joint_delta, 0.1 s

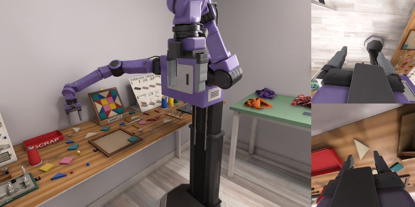R joints 94 50 50 44 97 80 -128, 575 -550 72, 0 0 -100, -100 -4 0, 62. L joints 164 -17 -36 93 54 -101 -4, 450 363 450, 0 0 -100, 0 -100 0, 94. Torso joints 836. Base. Camera 822 731 577, -55 -77 -33, -80 60 -5

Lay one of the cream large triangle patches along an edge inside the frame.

R435473521446530472471500 L499500500499500500501500 B500500500
